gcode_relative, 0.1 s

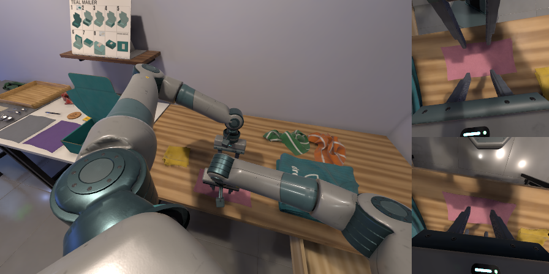R 381 313 868, 25 18 -95, -60 80 0, 59. L 462 373 871, -17 -12 -98, -61 80 0, 59. Base. Head 52 42. Camera 107 70 1494, 45 58 -67, 79 -62 0

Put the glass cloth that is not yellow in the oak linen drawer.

T1 G91 G1 X0.3 Y0.0 Z-3.8
T2 G91 G1 X-0.1 Y-0.4 Z-4.3
